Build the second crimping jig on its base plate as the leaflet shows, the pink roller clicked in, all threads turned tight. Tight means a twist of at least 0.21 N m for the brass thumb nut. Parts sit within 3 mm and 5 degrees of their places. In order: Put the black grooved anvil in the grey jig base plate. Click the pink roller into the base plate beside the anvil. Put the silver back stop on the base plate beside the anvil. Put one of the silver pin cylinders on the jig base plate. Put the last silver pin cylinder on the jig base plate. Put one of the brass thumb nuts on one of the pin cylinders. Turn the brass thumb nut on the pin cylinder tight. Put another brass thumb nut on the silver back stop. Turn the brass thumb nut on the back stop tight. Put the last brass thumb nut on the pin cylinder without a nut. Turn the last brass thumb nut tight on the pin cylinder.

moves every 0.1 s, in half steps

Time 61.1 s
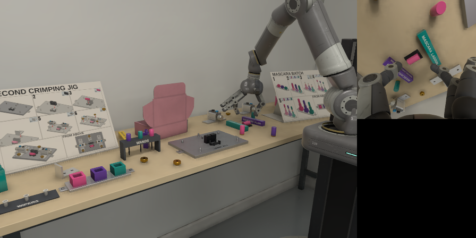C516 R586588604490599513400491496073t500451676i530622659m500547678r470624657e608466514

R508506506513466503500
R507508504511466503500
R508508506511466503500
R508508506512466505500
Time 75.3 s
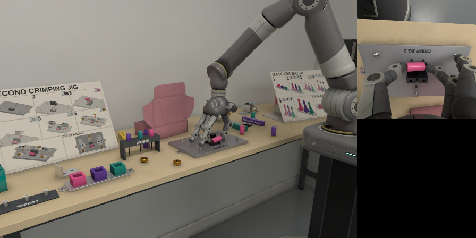C516 R537599531498600493418494444049t500462675i530600674m500534676r470605672e602467493

R500500500i500510494m500501501r500509494
R500498500i500516490m500501501r500507495
Ri500516490r500515489
Rt500499501i500513491m500501501r500510493
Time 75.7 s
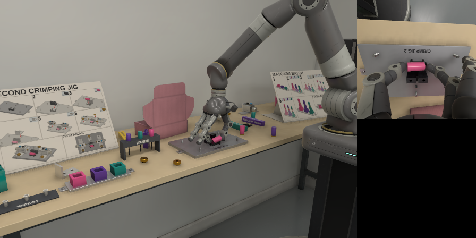C516 R537599531498600493418494444050t500462675i530614666m500536677r470611668e602467493

Ri500510492
Ri500507494r500506495
R500498500t500504500i500505496m500496500r500507493
R500492500t500512500m500488500
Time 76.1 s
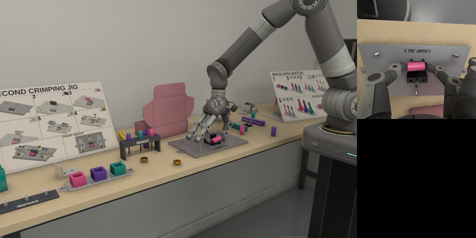C516 R537598531498600493417494444049t500462676i530625657m500535678r470621660e602467493

R500484500t500512500m500488500r500504496
R498472499503500495500t500512500m500488500
R495466497506500490500t500514495i500498502m500476491r500499502
R495478497506500492500t500530487i500495505m500452475r500495504
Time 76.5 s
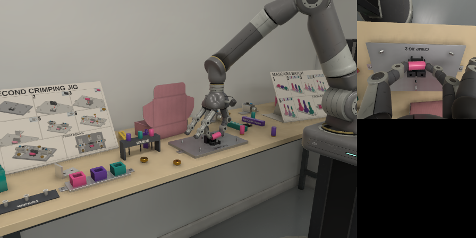C516 R537592531501600496417499444040t500468677i530624658m500531679r470624657e604466492

Rt500542478i500491508m500437458r500493506
R500502500t500543478i500491507m500440461r500492506
Rt500545477i500492506m500439462r500492506
R500502500i500492506r500492506
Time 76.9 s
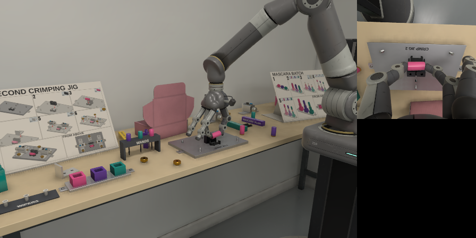C516 R537592531502600497417500444038t500468676i530615665m500529677r470616664e604466491

Ri500492505r500492505
R500502500i500492505r500492505
Ri500494504r500492505
Ri500493504r500492505
